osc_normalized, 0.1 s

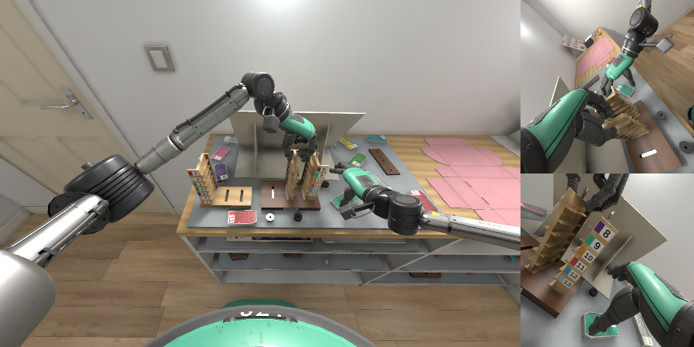R 449 -252 94, 42 5 -91, 90 12 42, 96, tips 15 -12 123, 21 106 124, 4 106 125, -13 107 122, -28 104 102. L 471 -104 207, 4 -3 -100, -6 100 -3, 22, tips 15 -28 125, 24 -66 126, 7 -65 126, -10 -40 66, -22 -39 59. Base. Head 0 45. Camera 101 0 540, 67 0 -74, 0 -100 0

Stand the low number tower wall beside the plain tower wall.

[0.000, 0.000, 0.000, 0.000, 0.000, 0.000, -1.00, 0.000, 0.000, 0.000, 0.000, 0.000, 0.000, 0.000, 0.000, 0.000, 0.000, 0.000, 0.000, 0.000, 0.000, 0.000, 0.000, 0.001, 0.055, 0.000, 0.000, 0.000, 0.54, 0.000, 0.000, 0.000, 0.000, 0.000, 0.000, 0.000, 0.000, 0.000, 0.000, 0.000, 0.000, 0.000, 0.000, 0.000, 0.000, 0.000, 0.000, 0.000, 0.000]
